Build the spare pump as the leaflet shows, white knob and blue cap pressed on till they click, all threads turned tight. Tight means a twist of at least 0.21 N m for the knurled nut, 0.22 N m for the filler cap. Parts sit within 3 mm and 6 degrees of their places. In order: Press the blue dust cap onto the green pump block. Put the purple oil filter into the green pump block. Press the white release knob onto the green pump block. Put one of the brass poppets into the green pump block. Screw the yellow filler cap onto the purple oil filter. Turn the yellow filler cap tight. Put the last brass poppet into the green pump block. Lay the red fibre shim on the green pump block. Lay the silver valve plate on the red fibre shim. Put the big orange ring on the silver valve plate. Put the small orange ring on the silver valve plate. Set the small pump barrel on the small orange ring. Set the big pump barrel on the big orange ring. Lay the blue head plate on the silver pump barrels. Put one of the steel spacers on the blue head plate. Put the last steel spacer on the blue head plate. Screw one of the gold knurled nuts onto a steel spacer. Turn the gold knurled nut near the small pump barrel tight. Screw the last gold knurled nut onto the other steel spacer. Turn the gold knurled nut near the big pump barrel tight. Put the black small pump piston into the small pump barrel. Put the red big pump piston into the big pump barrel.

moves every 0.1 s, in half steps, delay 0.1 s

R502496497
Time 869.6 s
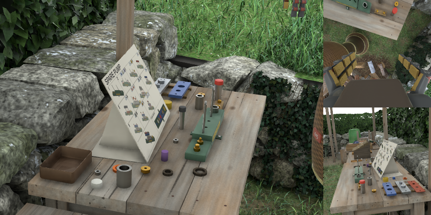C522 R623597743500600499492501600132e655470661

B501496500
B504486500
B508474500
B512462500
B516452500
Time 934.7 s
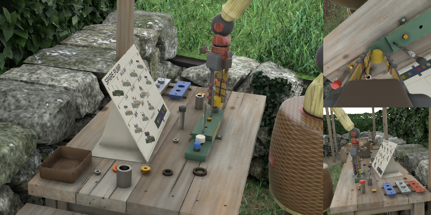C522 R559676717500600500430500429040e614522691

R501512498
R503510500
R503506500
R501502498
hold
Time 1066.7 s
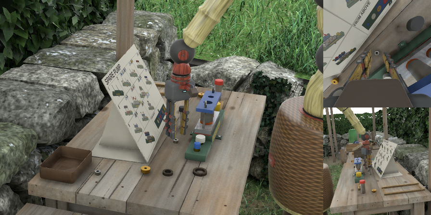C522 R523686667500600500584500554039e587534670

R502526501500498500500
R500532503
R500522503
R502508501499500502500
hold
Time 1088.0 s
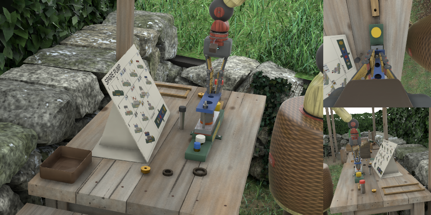C522 R554658700500600500597500474018e626515680

hold
hold
hold
hold
R502468501
R500440503500498500519
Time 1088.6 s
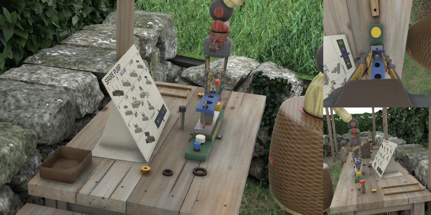C522 R555658700500600500597500474032e628515679

R502424514500490500500
R503428528500480500500
R499450546501468498500
R498478560501458498500
R499512571500450497500
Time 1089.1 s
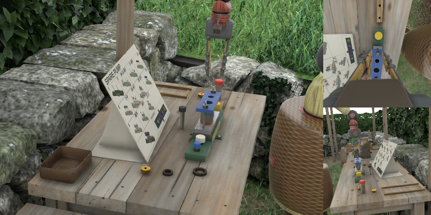C522 R554642707500600500600500492039e634512679

R499534578501446498500
R499548584501442498500
R500552590502436501500
R502554594502434501500
R502554594503434500500
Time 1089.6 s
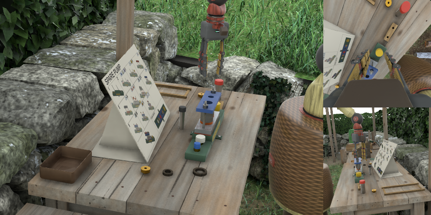C522 R553653730500600499589500545051e621517691

R499556591503434500500
R499556591503434500500
R497554593502434501500
R497554593503434503500
R499554591504434501500
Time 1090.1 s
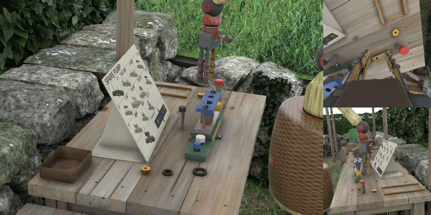C522 R552668755500600499546501589051e609527709

R501552588503434500500
R500548577503442500500
R500544564504452501500
R499540543503468503500
R501536521502482501500
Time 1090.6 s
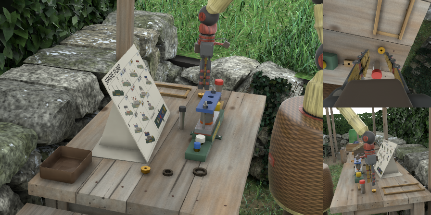C522 R551682777500600499495501600051e602539724

R502520507
hold
R500496497
hold
hold
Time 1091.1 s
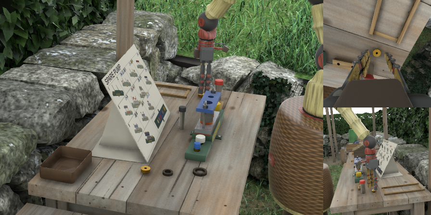C522 R551686778500600500491500600051e601541726

hold
R501514498
R498532499
R500530497
R501514498
